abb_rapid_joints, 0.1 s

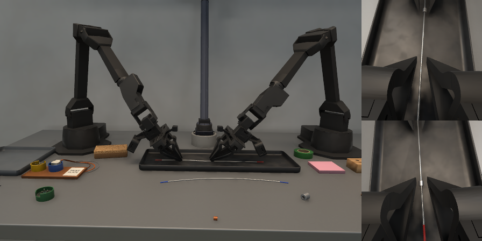R joints 57 11 130 67 24 90, 212 -94 17, -7 59 -80, 100 -1 -10, 17. L joints 64 18 118 -111 -20 -87, 210 20 18, -4 -64 -77, -100 -1 6, 15. Camera 1037 -62 310, -98 -3 -20, -3 100 1
T_ROB_R: MoveAbsJ [57.0,10.5,129.8,67.4,24.3,90.1], vmax, fine, tool0;
T_ROB_R: g_MoveTo 17.0;
T_ROB_L: MoveAbsJ [63.7,18.5,118.5,-110.6,-19.8,-86.7], vmax, fine, tool0;
T_ROB_L: g_MoveTo 15.0;

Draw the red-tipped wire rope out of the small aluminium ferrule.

T_ROB_R: MoveAbsJ [57.1,10.8,129.7,67.9,24.2,89.7], vmax, fine, tool0;
T_ROB_L: MoveAbsJ [63.8,18.5,118.4,-110.3,-19.6,-86.8], vmax, fine, tool0;
T_ROB_L: g_MoveTo 15.3;
